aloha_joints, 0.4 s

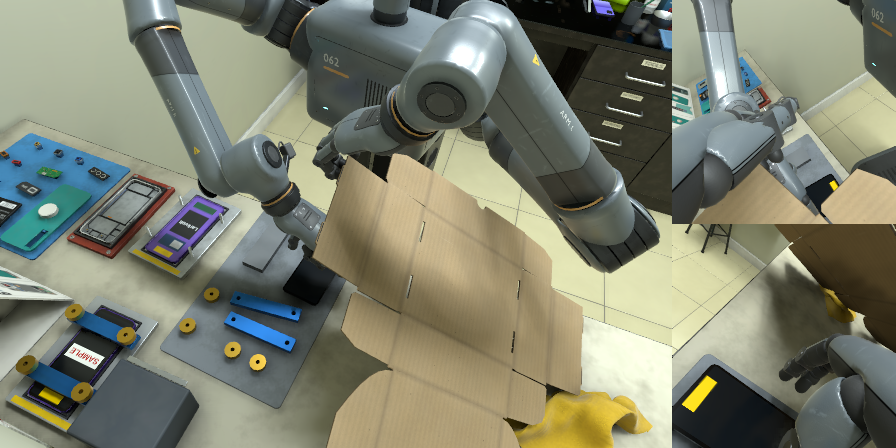R joints 118 45 -122 112 -17 23 111, 386 94 882, -1 -1 -100, -14 99 0, 89, tips 17 -6 124, 28 99 125, 6 99 125, -13 40 66. L joints 54 71 -3 124 133 -104 0, 360 166 1116, -23 11 -97, -12 98 14, 0, tips 67 -95 79, 27 -81 105, 6 -85 111, -16 -79 106. Torso joints 547. Camera 755 349 1516, -55 -33 -77, -57 82 5
[0.935, 1.243, -0.048, 2.172, 2.324, -1.807, 0.003, 0.00, 0.067, -0.095, 0.079, 0.027, -0.081, 0.105, 0.006, -0.085, 0.111, -0.016, -0.079, 0.106, 2.058, 0.778, -2.130, 1.956, -0.303, 0.398, 1.939, 0.92, 0.017, -0.006, 0.124, 0.028, 0.099, 0.125, 0.006, 0.099, 0.125, -0.013, 0.040, 0.066, 0.547]

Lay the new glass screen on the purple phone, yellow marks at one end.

[0.935, 1.243, -0.048, 2.172, 2.324, -1.807, 0.003, 0.00, 0.067, -0.095, 0.079, 0.028, -0.081, 0.105, 0.006, -0.085, 0.111, -0.016, -0.079, 0.105, 2.045, 0.774, -2.133, 1.960, -0.309, 0.382, 1.933, 0.91, 0.017, -0.004, 0.124, 0.028, 0.098, 0.125, 0.006, 0.099, 0.125, -0.013, 0.040, 0.066, 0.547]
